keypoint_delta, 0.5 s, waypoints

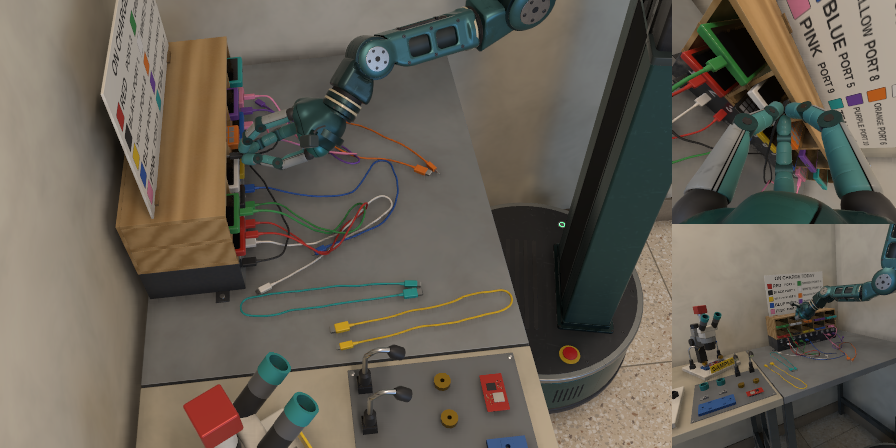R -191 858 840, -93 34 -9, -25 -47 85, 5, tips 0 -10 157, 9 5 153, -10 6 154. Base. Camera 1058, -5 78 62, 100 6 0

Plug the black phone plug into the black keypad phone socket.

R504503500498497504501502496t500503499i500500500m503498498
